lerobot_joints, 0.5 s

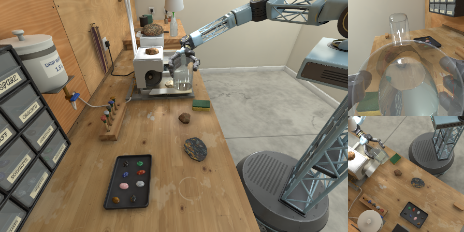R joints 28 89 65 79 1 73 -14, 668 308 161, -57 80 -20, 82 55 -15, 106, tips 0 -63 176, 30 57 178, 0 66 178, -30 62 178. Torso joints 659. Camera 111 973 530, 54 -56 -63, -73 -68 -2
{"j1.pos": 28.5, "j2.pos": 89.2, "j3.pos": 64.5, "j4.pos": 79.2, "j5.pos": 0.7, "j6.pos": 72.6, "j7.pos": -14.0, "grip.pos": 70, "thumb_x.pos": 0.0, "thumb_y.pos": -63.0, "thumb_z.pos": 175.7, "index_x.pos": 30.3, "index_y.pos": 57.1, "index_z.pos": 178.0, "middle_x.pos": 0.0, "middle_y.pos": 66.4, "middle_z.pos": 178.1, "ring_x.pos": -30.3, "ring_y.pos": 62.2, "ring_z.pos": 178.0, "t1.pos": 659.1}

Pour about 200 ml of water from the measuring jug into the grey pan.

{"j1.pos": 28.3, "j2.pos": 92.2, "j3.pos": 65.0, "j4.pos": 76.8, "j5.pos": 2.4, "j6.pos": 75.6, "j7.pos": -14.9, "grip.pos": 60, "thumb_x.pos": 0.0, "thumb_y.pos": -40.6, "thumb_z.pos": 175.0, "index_x.pos": 30.3, "index_y.pos": 43.2, "index_z.pos": 177.2, "middle_x.pos": 0.0, "middle_y.pos": 52.7, "middle_z.pos": 179.1, "ring_x.pos": -30.3, "ring_y.pos": 48.1, "ring_z.pos": 178.1, "t1.pos": 659.4}
